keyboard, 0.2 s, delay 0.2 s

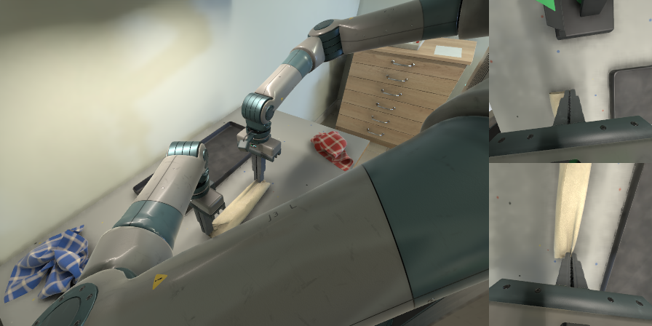R 21 569 550, 0 100 0, -79 0 61, 3. L -131 569 360, 0 100 0, -79 0 61, 2. Base. Camera 1378, -3 67 74, 100 5 0

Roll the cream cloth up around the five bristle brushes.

R> a3 f4 w2 L> a2 f4 w2 x2
